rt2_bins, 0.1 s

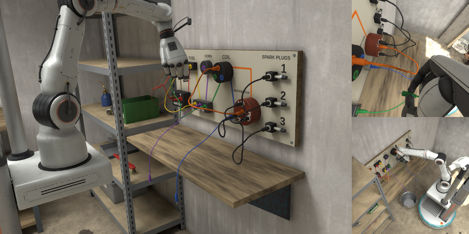R 642 141 1107, 32 30 -90, -29 -87 -40, 0, tips 24 50 154, 26 76 156, 10 64 89, -14 61 79, -31 60 72. Base. Camera -118 -1049 1315, 49 83 -26, 85 -52 -7

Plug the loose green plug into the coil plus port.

0 136 122 126 120 125 139 255 128 128 128 128 128 128 128 128 128 128 128 128 128 128 128 128 128 128
